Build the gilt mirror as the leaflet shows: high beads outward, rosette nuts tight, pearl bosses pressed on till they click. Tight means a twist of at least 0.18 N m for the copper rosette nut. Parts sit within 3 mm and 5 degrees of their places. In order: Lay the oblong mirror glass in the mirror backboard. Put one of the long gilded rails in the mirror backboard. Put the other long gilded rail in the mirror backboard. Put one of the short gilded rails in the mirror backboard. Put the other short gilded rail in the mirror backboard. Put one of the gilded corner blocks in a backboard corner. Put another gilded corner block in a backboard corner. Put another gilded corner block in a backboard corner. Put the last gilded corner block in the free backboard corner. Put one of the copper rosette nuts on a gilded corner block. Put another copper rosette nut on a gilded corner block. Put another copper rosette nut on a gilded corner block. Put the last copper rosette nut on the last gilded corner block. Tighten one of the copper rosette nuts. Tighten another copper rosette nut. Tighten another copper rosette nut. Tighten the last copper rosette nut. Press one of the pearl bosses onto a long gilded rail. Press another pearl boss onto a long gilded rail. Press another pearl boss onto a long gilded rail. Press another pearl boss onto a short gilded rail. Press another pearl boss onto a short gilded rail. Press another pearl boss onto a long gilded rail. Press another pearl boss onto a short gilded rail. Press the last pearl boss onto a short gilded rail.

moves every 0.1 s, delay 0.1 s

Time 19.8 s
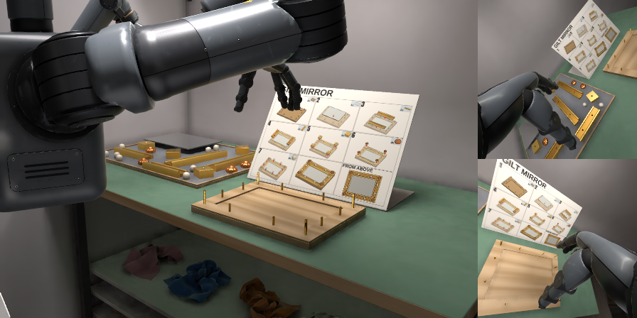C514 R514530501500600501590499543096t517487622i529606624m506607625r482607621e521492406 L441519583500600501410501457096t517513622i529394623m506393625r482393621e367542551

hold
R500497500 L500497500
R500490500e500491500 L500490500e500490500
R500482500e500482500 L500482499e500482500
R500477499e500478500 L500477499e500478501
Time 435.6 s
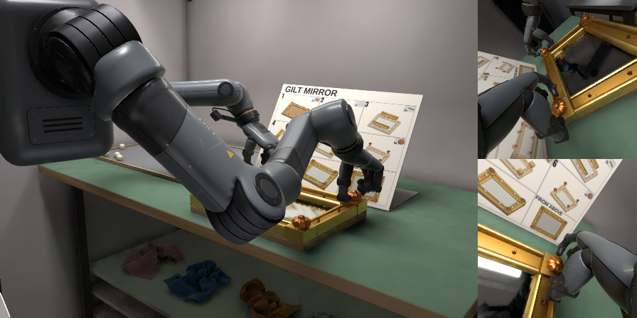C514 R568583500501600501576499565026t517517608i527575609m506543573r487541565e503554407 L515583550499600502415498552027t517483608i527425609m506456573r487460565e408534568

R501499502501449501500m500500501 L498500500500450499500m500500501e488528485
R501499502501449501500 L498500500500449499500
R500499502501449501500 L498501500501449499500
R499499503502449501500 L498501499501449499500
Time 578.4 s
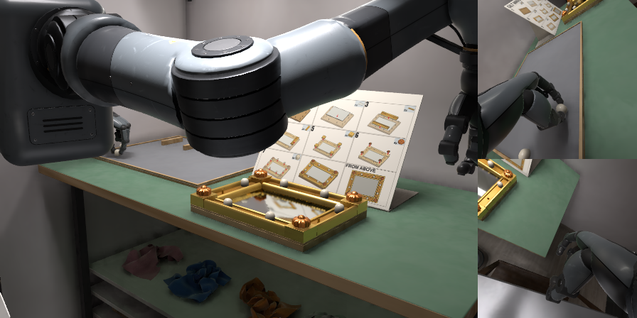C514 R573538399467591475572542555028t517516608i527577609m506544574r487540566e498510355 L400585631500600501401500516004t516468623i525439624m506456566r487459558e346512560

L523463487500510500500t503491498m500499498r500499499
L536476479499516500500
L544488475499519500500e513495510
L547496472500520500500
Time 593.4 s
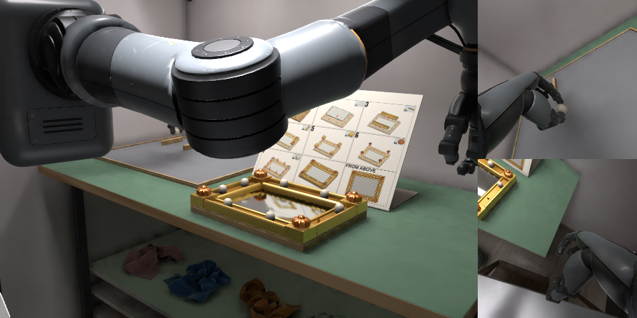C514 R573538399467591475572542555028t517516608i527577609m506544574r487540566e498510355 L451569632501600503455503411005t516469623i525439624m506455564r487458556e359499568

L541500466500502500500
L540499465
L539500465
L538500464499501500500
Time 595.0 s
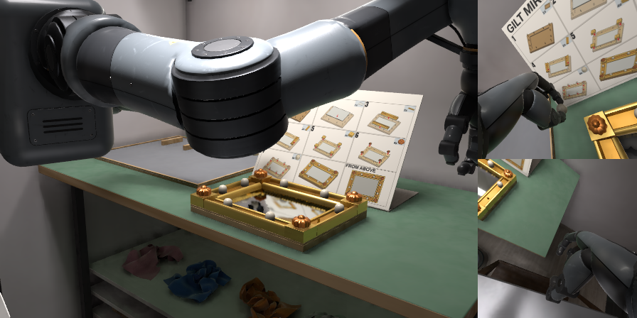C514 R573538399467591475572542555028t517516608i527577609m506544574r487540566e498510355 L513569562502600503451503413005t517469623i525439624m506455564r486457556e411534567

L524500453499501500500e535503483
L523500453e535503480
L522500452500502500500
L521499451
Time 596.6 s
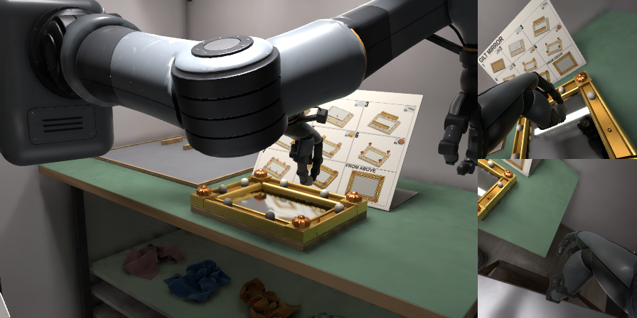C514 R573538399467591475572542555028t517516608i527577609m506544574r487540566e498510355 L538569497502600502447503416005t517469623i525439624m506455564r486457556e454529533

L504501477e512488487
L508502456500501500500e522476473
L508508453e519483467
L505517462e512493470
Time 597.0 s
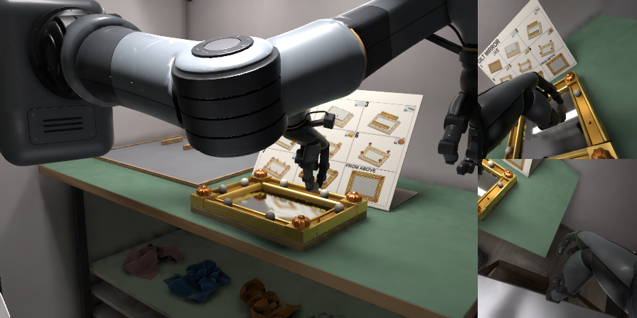C514 R573538399467591475572542555028t517516608i527577609m506544574r487540566e498510355 L541570485502600502446503416005t517469623i525439624m506455564r486457556e459524527

L502522479e506496482
L500522494e502497494
L499515501e501498499
hold
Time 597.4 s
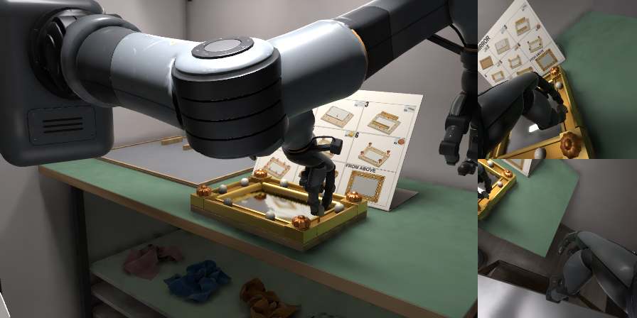C514 R573538399467591475572542555028t517516608i527577609m506544574r487540566e498510355 L541579477502600503446503416005t517469623i525439624m506455564r486457556e462522518

L500500500
hold
hold
L500500501
L501501502
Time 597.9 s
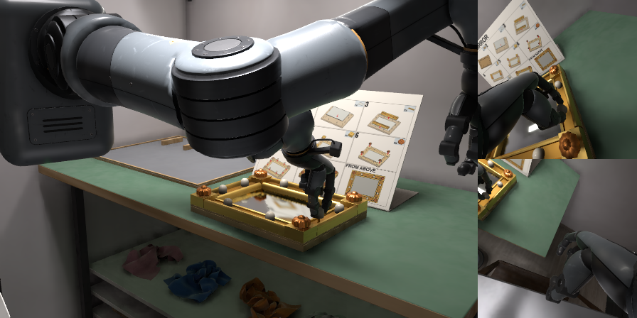C514 R573538399467591475572542555028t517516608i527577609m506544574r487540566e498510355 L542580477503600502446503416005t517469623i525439624m506455564r486457556e462522518

L501502501
L500503500e501494502
L500503499499501500500e503492502
L500502500e502494501
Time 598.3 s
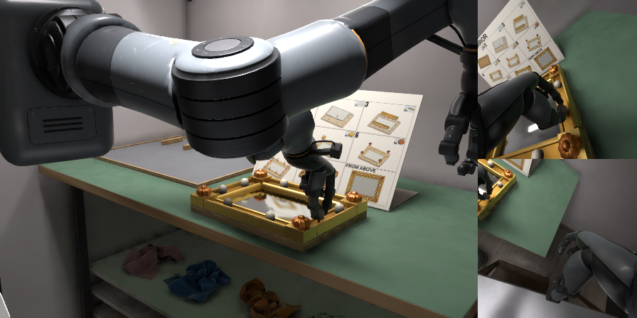C514 R573538399467591475572542555028t517516608i527577609m506544574r487540566e498510355 L542581477503600502446503416005t517469623i525439624m506455564r486457556e463521519

L499502500500500500500e501497500
L500503500
L500503500
L500503500
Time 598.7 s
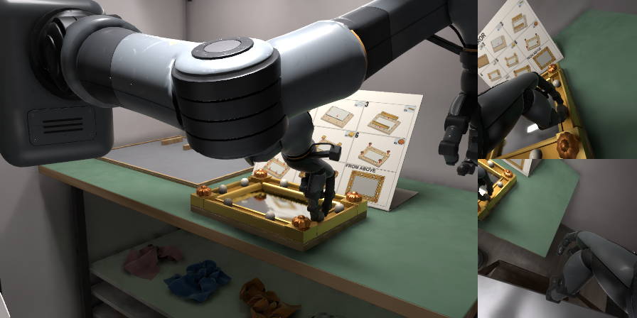C514 R573538399467591475572542555028t517516608i527577609m506544574r487540566e498510355 L542582477503600502445503416005t517469623i525439624m506455564r486457556e463519519

L499503500
L499503500e501495500
L500502500
hold
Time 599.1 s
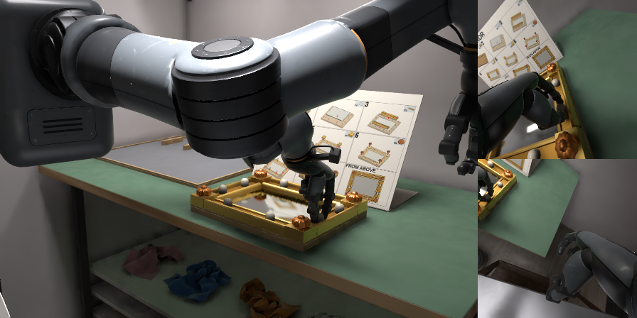C514 R573538399467591475572542555028t517516608i527577609m506544574r487540566e498510355 L542583477503600502445503416005t517469623i525439624m506455564r486457556e463519519

hold
L500500500
hold
hold
hold
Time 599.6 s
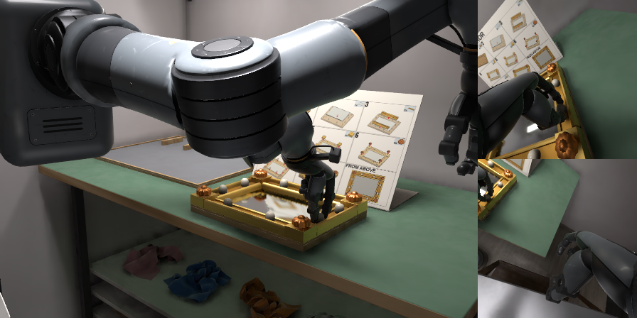C514 R573538399467591475572542555028t517516608i527577609m506544574r487540566e498510355 L542583477503600502445503416005t517469623i525439624m506455564r486457556e463518519

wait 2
L500502500t503488496i499511496
L500503500t504480493i498519492m500500501r500500501
L500504500t504475491i498523490
L500505500t505474490i498524489e501496499
L499506500i498524489m500500499r500500499e503493498
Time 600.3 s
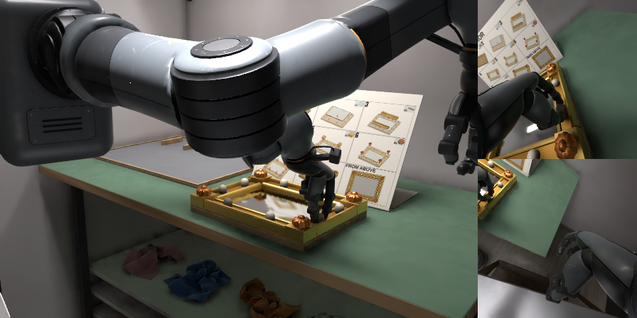C514 R573538399467591475572542555028t517516608i527577609m506544574r487540566e498510355 L542583477503600502445503416004t515468623i525440624m506455564r486457557e463518518

L499507500e502496498
Lt507476491i498523490e501498499
hold
Lt507477491i498522490
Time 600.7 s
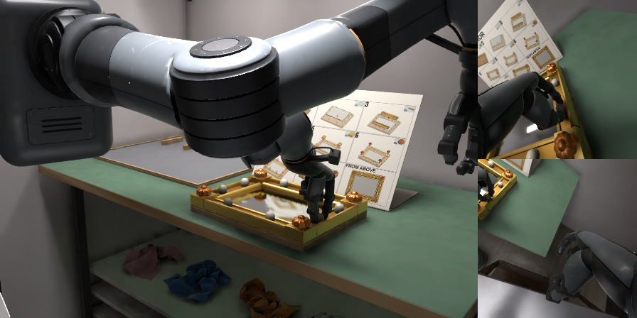C514 R572538399467591475572542555028t517516608i527577609m506544574r487540566e498510355 L542583477504600502445503416003t515467623i525440624m506455563r486457556e464515518

Lt507478492i498522491
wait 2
L500504500t503489497i499511496
L500502500t499500500i500501500
Lt500501500i500499500
L500500500t500501500i500499500
L499489501t501502500i500498500
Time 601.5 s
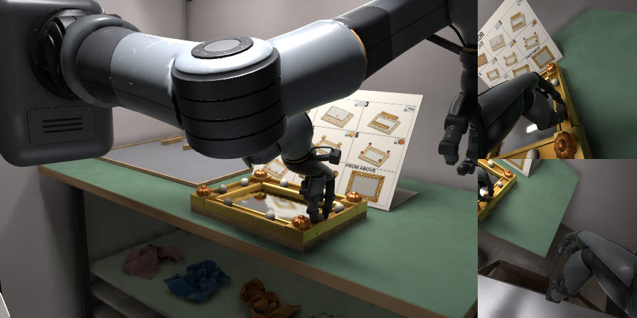C514 R573538399467591475572542555028t517516608i527577609m506544574r487540566e498510355 L542583477503600502445503416006t514469623i525438625m506455563r486457556e464515518

L500475501t501502500i500498500
L500461501t501508500i501493500m500501504r500501504
L499451501t501508500m500500506r500503506e503477507
L498447501m500499507r500503507e503474506
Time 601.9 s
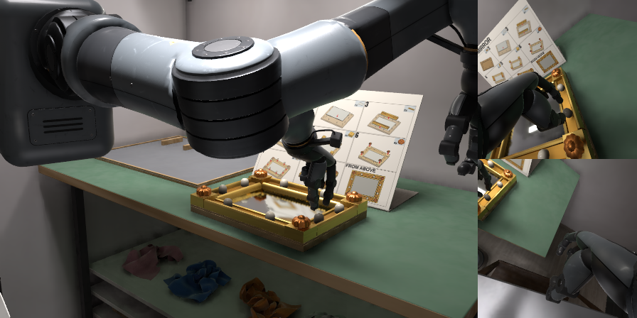C514 R573538399467591475572542555028t517516608i527577609m506544574r487540566e498510355 L542573477503600501445503416011t516472623i525434625m506456564r486458557e465511521

L496449501i500498500m500500506r500501506e502470506
L490462502t501501501m500501505r500500504e500468510
L486476503i500499500e497473511
L490488502m500500502r500500501e498486506
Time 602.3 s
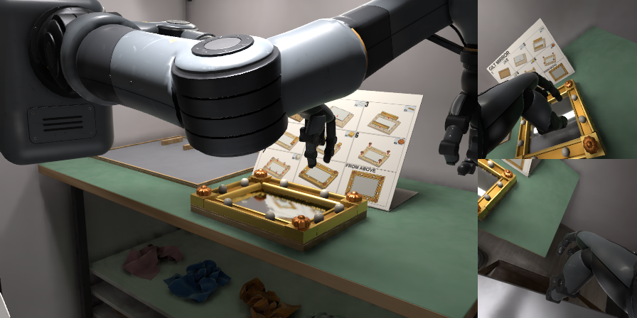C514 R573538399466591475572542555028t517516608i527577609m506544574r487540566e498510355 L539552478503600501446503416019t516478623i526429625m506456573r487460565e465498525

Lr500500501
hold
hold
hold
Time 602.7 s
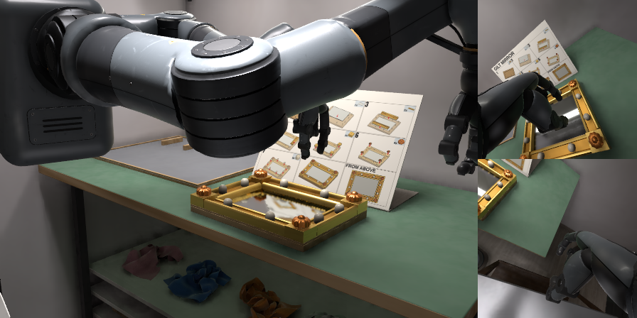C514 R573538399467591475572542555028t517516608i527577609m506544574r487540566e498510355 L537549478503600501446503416020t517479624i526429625m506456575r487460566e464495526

hold
hold
hold
hold
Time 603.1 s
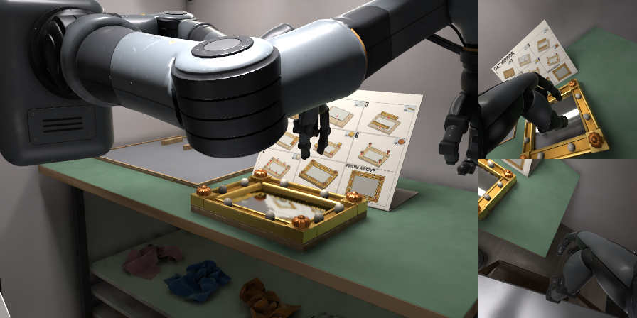C514 R573538399467591475572542555028t517516608i527577609m506544574r487540566e498510355 L537549478503600501446503416020t517479624i526429625m506456575r487460567e464495526

hold
hold
hold
hold
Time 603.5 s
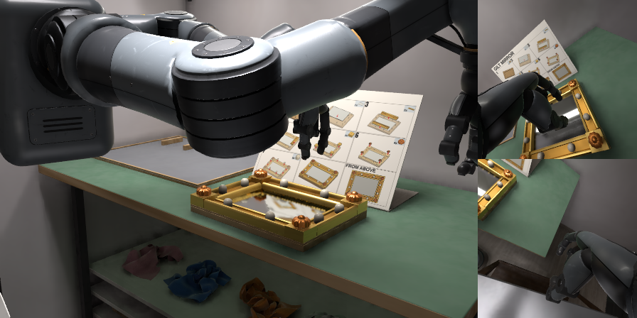C514 R573538399467591475572542555028t517516608i527577609m506544574r487540566e498510355 L537549478503600501446503416020t517479624i526429625m506456575r487460567e464495526

hold
hold
hold
hold
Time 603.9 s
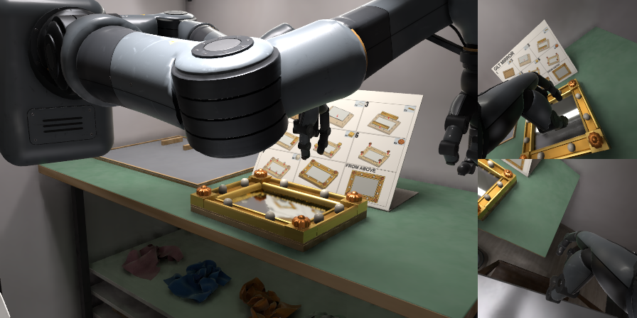C514 R573538399467591475572542555028t517516608i527577609m506544574r487540566e498510355 L537549478503600501446503416020t517479624i526429625m506456575r487460567e464495526

done
